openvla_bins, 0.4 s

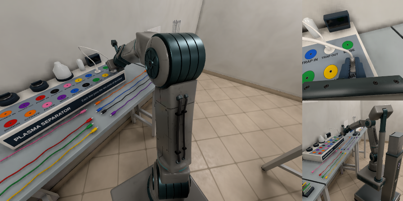R -234 -202 711, -54 2 84, 75 -45 49, 12. Base. Camera 452, 0 -73 -69

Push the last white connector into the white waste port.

127 133 133 128 128 128 0 128 128 128
